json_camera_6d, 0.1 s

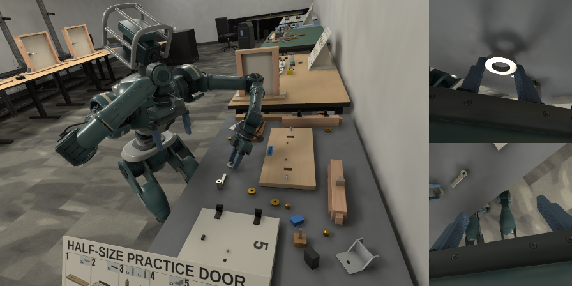R -130 -16 830, 14 87 48, -66 44 -60, 110. L 80 85 1096, -36 87 34, 23 44 -87, 47. Base. Camera 1378, -14 -87 -48
{"right": {"position": [-0.130, -0.016, 0.830], "rotation": [0.734, 0.230, -0.640, -0.664, 0.441, -0.603], "gripper": 0.110}, "left": {"position": [0.080, 0.085, 1.096], "rotation": [0.903, 0.240, 0.357, 0.227, 0.438, -0.870], "gripper": 0.047}, "base": [0.000, 0.000, 0.000]}

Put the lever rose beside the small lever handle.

{"right": {"position": [-0.130, -0.016, 0.830], "rotation": [0.734, 0.230, -0.640, -0.664, 0.441, -0.603], "gripper": 0.110}, "left": {"position": [0.082, 0.094, 1.101], "rotation": [0.904, 0.238, 0.356, 0.228, 0.437, -0.870], "gripper": 0.037}, "base": [0.000, 0.000, 0.000]}
